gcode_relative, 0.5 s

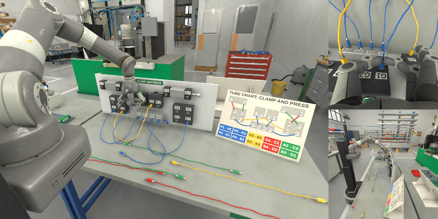R 713 14 951, 14 0 -99, 7 100 1, 2, tips 0 -15 158, 30 94 176, 0 11 161, -30 95 176. Base. Camera -166 -378 1392, 87 19 -45, 21 -98 -2

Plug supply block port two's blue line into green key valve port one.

G91 G1 X0.0 Y0.0 Z0.0 A0.0 B0.0 C0.0 S15.6
M100 (thumb) 0.0 -7.2 1.3
M100 (index) 0.0 18.9 -9.9
M100 (middle) 0.0 7.9 0.1
M100 (ring) 0.0 19.2 -10.1
